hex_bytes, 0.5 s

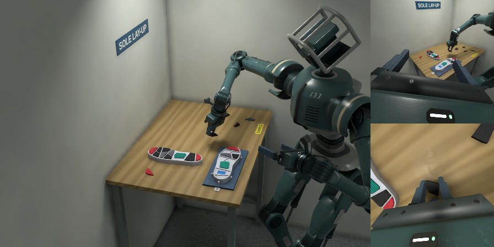R 89 1106 1908, -24 95 21, 64 -1 77, 31. L 281 839 1312, -60 7 80, 78 31 55, 110. Base. Camera 1179, -2 49 87, 100 4 0

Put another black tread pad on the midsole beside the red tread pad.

4445D46AB95A8033FEC0E800800800800800800000800800800
